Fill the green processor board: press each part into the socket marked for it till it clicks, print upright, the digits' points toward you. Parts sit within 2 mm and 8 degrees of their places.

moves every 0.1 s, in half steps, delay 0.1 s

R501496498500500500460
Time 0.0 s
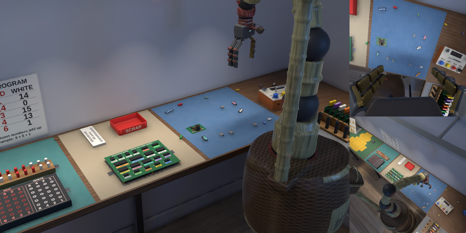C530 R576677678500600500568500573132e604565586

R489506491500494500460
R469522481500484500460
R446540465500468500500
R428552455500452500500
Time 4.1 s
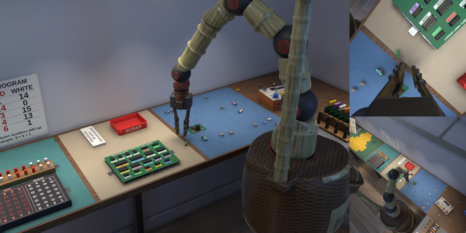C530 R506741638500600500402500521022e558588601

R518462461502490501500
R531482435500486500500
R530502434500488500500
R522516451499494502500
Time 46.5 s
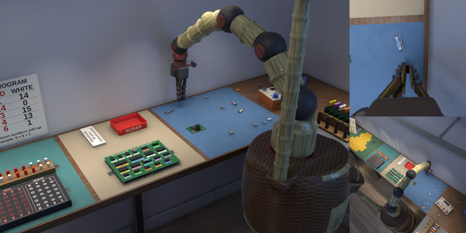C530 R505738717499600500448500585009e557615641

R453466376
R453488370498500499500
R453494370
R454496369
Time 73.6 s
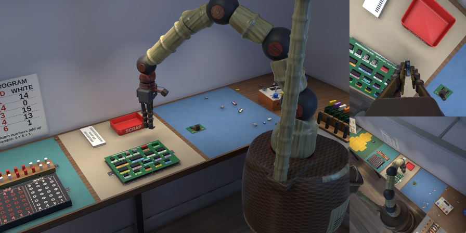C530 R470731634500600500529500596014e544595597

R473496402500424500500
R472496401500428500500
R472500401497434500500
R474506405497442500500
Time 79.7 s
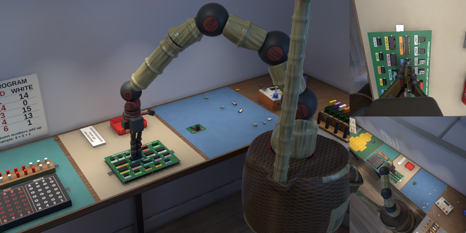C530 R458741596500600500447500585000e534600580

R503500500
R503504500
R503504500
R503506500
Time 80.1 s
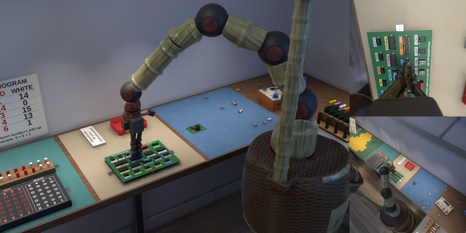C530 R458742596500600500447500585000e533600580

R504510501
R504516501
R504522501
R504530501
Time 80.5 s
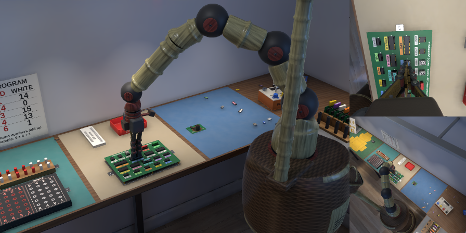C530 R458742596500600500447500585000e533600580

R504534501
R504530501
R504518501
R504508501
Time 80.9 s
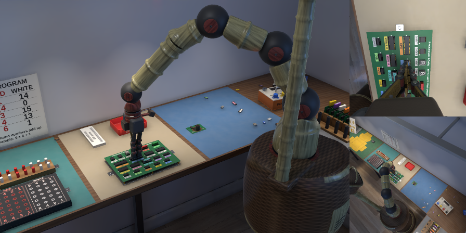C530 R458742596500600500447500585000e532602580

R504498501
R504494501
hold
hold
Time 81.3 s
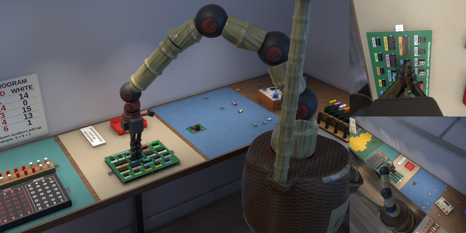C530 R458742596500600500447500585000e533601580

hold
hold
hold
R501494498
hold
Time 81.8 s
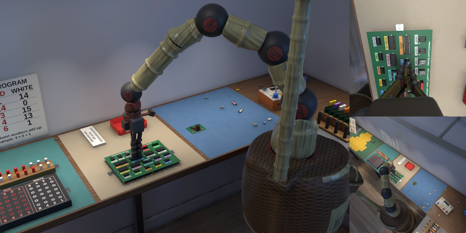C530 R458742596500600500447500585000e533600580

hold
hold
R507470503500504500520
R517442508500508500500
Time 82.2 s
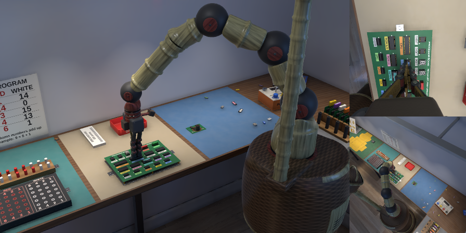C530 R458742596500600500447500585000e533600580

R547428525499516502500
R584440539500526500500
R608460553500534500500
R615478558500538500500
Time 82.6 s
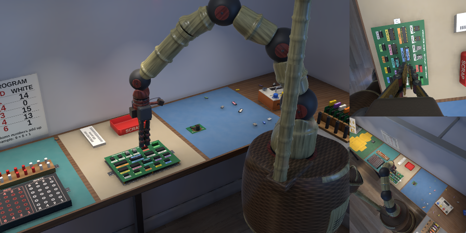C530 R469730601499600500459500591009e543591581

R616494560500540497500
R612498559500540497500
R612498559501542498500
R615498558501546498500
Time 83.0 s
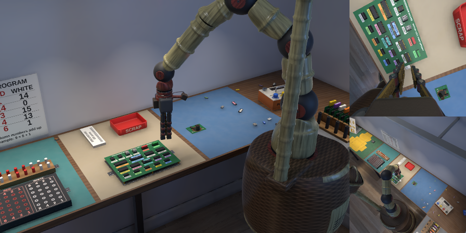C530 R492728613499600500485500599020e557583585

R615496558501548498500
R613498557500548497500
R613498557500548497500
R613498557501550498500
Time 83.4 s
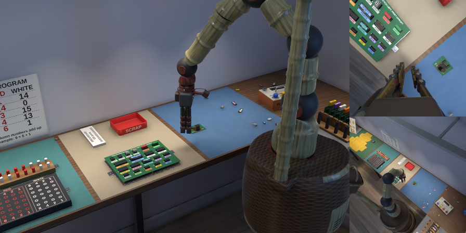C530 R514728624499600499518501598020e570579588

R613498557501552498500
R613498557501552498500
R610498557501550498500
R609498559502548497500
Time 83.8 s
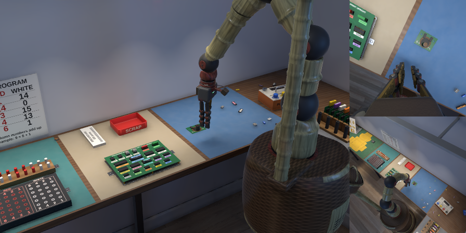C530 R536728635499600499551501586020e581576591

R612498559501550496500
R613498560500550497500
R615498558501548498500
R613498557502546497500
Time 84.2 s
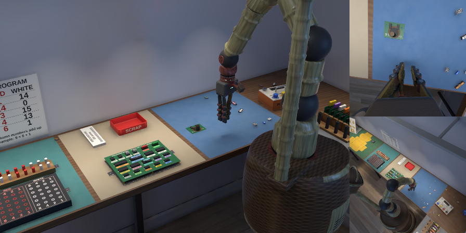C530 R558728646499600499576501565020e590575594

R613498557501544496500
R615500558500544497500
R615502561501542498500
R615504558502538497500
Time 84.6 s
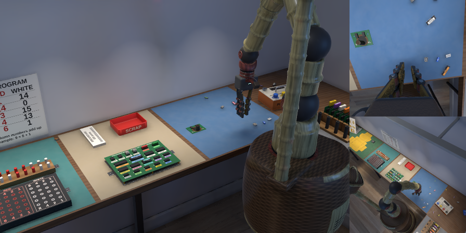C530 R580728657499600499592502538020e598575598

R610512555501534496500
R601522550501530496500
R580536541500522497500
R556544529502512497500
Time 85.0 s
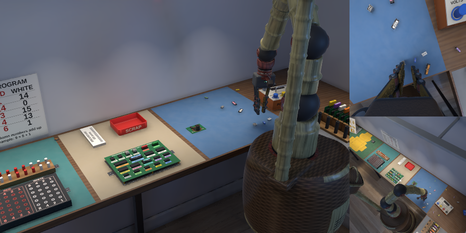C530 R601732668499600499599501516020e606577606

R530544514502506497500
R512536504
R503524500501500498500
R501514498
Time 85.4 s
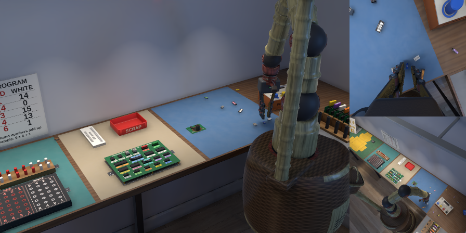C530 R607740671500600500599500512020e608582615

R501506498
hold
hold
hold
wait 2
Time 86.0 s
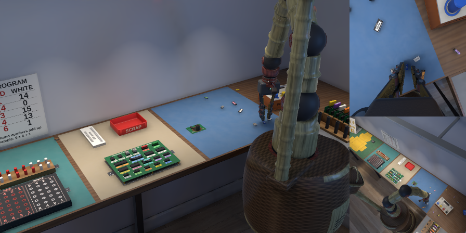C530 R607742671500600500599500513020e608584616

R498498496
R497498495
hold
hold
hold
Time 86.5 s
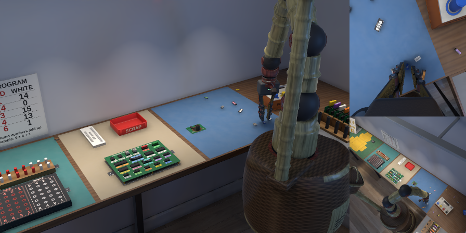C530 R607742671500600500599500513020e608584616

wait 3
R500508497
R498518496
R498524496
R500518497
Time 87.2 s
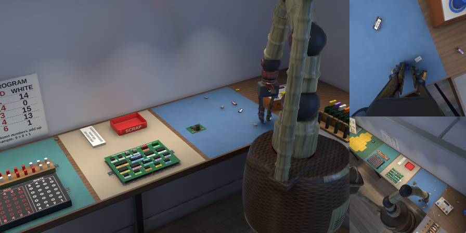C530 R606745671500600500599500513020e608585618

R501512496
R501508496
hold
hold
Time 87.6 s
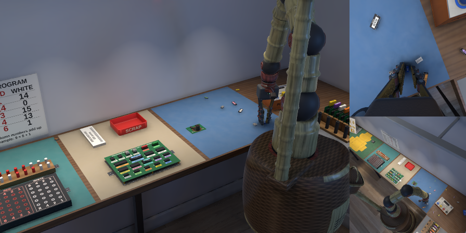C530 R606748671500600500599500513020e608587620

hold
R500496497500498500480
hold
hold
hold
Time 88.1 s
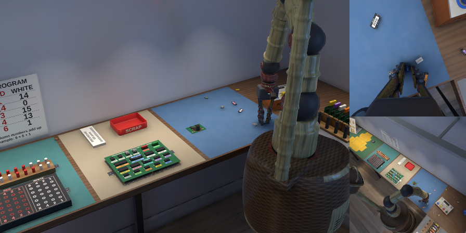C530 R606748671500600500599500514020e608587620

hold
hold
hold
hold
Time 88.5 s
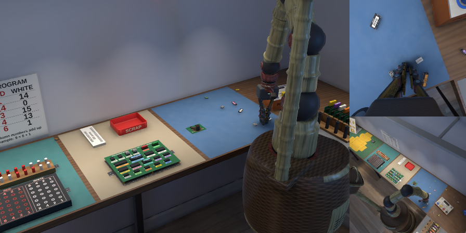C530 R606748671500600500599500514007e608587620

hold
hold
hold
hold
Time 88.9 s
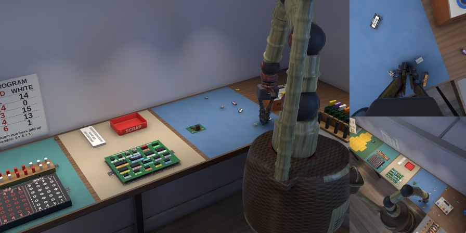C530 R606748671500600500599500514007e608587620

hold
hold
R498468496
R493440492500494500500
R468416477502482501500
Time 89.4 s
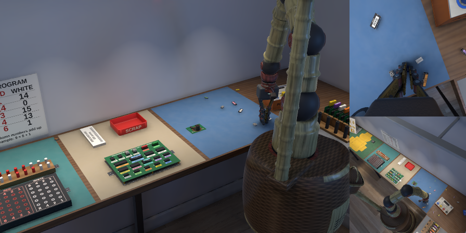C530 R606747670500600500599500514006e608586619

R439418454500468500500
R412434437500458500500
R399458427499454502500
R396480425499450502500
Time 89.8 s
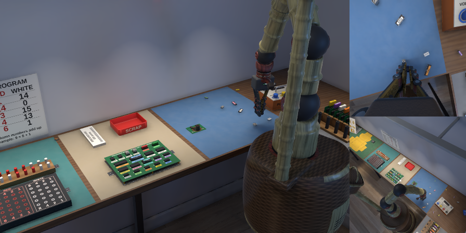C530 R596731663501600501595499532006e604576603

R396492425499448502500
R398498426496446502500
R399498427498446503500
R401498426498444503500
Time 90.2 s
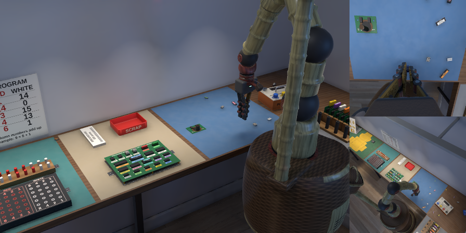C530 R575729649501600501578498562006e597574594

R399498424498442503500
R398498426498440503500
R399498427498440503500
R398498429498442503500
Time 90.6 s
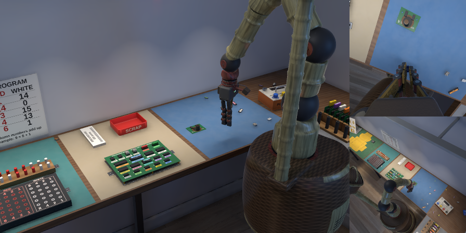C530 R555729635501600501548499588006e591573588

R398498429498442503500
R399498427499442502500
R401498426499442502500
R399498427498444503500
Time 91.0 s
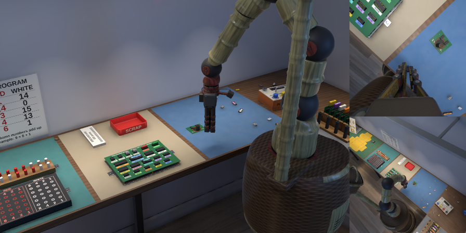C530 R534729621501600501510499599006e582574585

R398500426496448502500
R398500426496450502500
R395500426498452503500
R401502429498456503500
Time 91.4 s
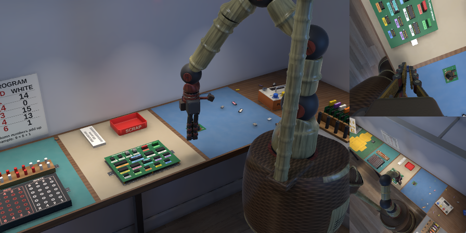C530 R514729606501600501474500597006e572577581

R410510433499464502500
R426522446499474502500
R441534458499484502500
R466538475498492503500
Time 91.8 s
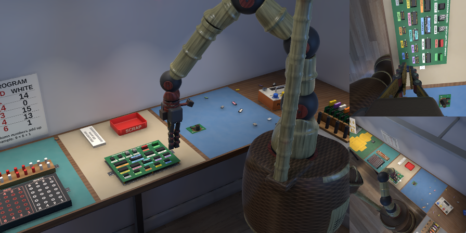C530 R495731594501600501451500587006e560581577

R486534489
R500524497
R503514500
hold
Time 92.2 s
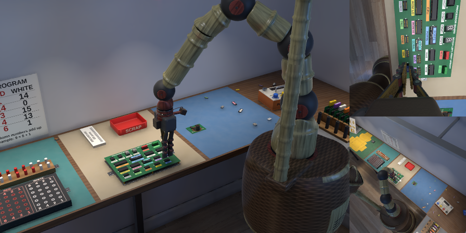C530 R490738590500600500448500585006e553586577

hold
hold
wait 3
R504496501
R506496502
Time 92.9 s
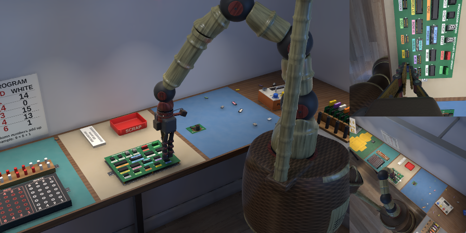C530 R490739590500600500448500585006e552587577

hold
hold
hold
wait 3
R502504501
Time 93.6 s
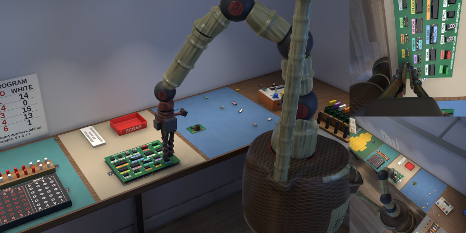C530 R490739591500600500448500585006e553586577

R502510501
R504512501
R503508500
R503506500
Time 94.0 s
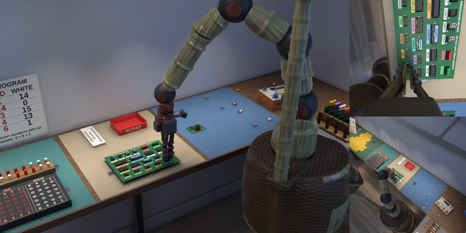C530 R490742591500600500448500585006e551588577

R503506500
R503508500
R503510500
R503516500
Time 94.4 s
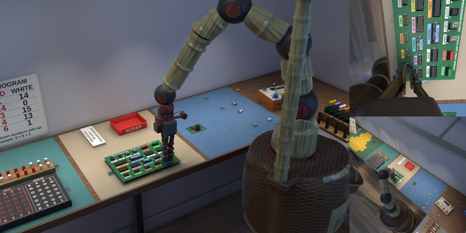C530 R490743591500600500448500585006e550588577

R504522501
R503526500
R503528500
R503520500
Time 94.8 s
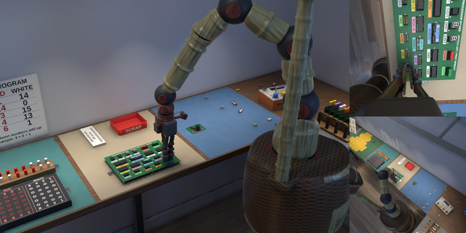C530 R490743591500600500448500585006e549589578

R503510500
R503504500
R503498500500500500500
R503494500
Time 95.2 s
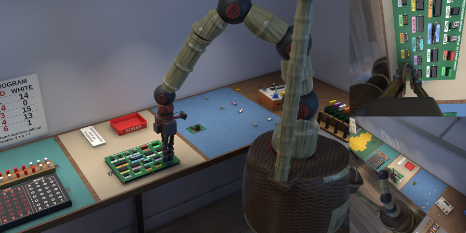C530 R490743591501600500448501585006e550589578

R503492500
hold
hold
R503494500
R503496500500500500510
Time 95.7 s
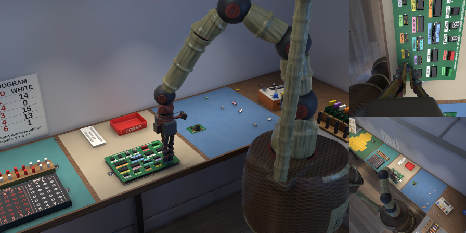C530 R490743591500600500448500585006e550588577

hold
hold
hold
hold
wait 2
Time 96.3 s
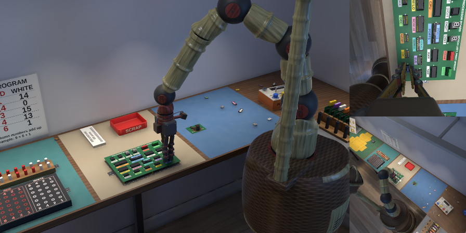C530 R490743591500600500448500585014e550588577

hold
R503492502
R506468505500504500500
R513440513500510500510
R534430537500524500500
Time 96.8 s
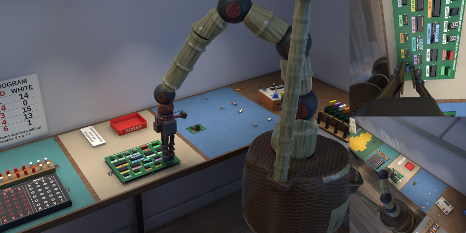C530 R491741591501600500448500586017e551587577

R556440565500538500500
R572462586500548500500
R576478594500554500500
R579492594501558498500
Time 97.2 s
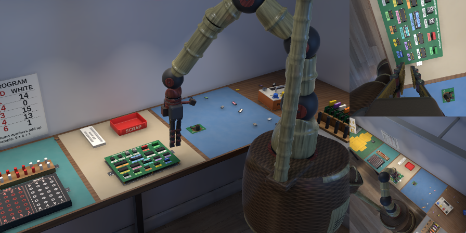C530 R500730602500600500469500595019e564580580

R577496592501560498500
R578500591501562498500
R577498592501566498500
R577498590501566498500
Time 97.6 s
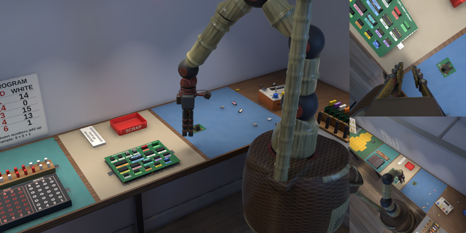C530 R515729620499600499509501600027e572578587

R575498588502566497500
R574500587502568497500
R572500589501570498500
R574498590501570498500
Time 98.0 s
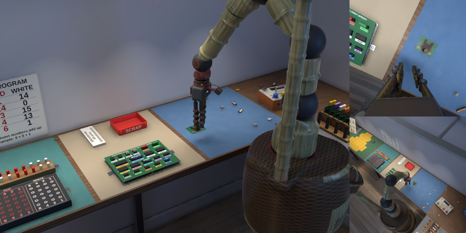C530 R529729638500600499553501585027e578578594

R576498591501570498500
R577498590502570497500
R575500588502568497500
R575500588501566498500
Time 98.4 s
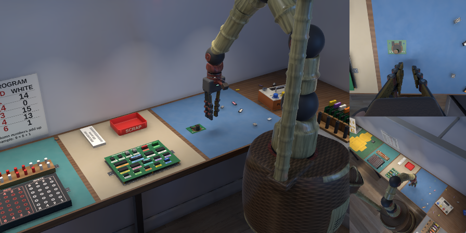C530 R544729655499600499586501551027e583578602

R576500591501566498500
R577498592503564500500
R576498591502562497500
R577500592501560498500
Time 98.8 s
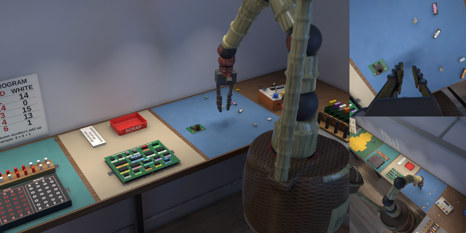C530 R559729673499600499600501508027e588581611

R577504592501556498500
R575512588501550498500
R567520579502542497500
R551532564502530497500
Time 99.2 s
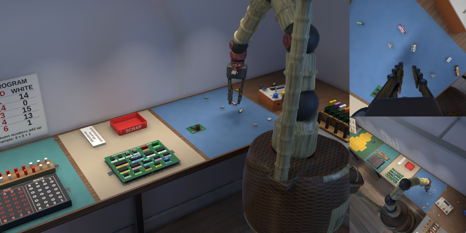C530 R574730691499600499595500470027e594585622

R538542546501518498500
R522544523503510500500
R511538509
R503524500
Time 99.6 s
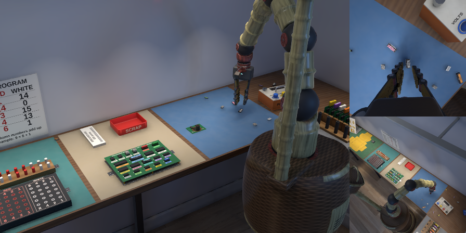C530 R582738702500600499589500455027e597592632

R500514497
hold
hold
hold
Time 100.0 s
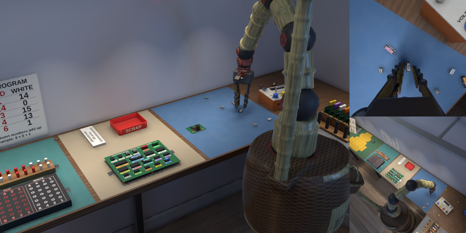C530 R583742702500600500589500455027e596594634

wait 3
R498496496
hold
R499496494
hold
hold
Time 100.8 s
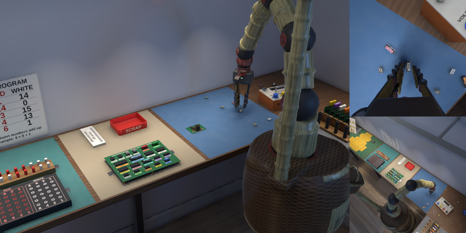C530 R582742702500600500589500455027e596594633

hold
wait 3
R500508497
R500518497500498500500
R500524497
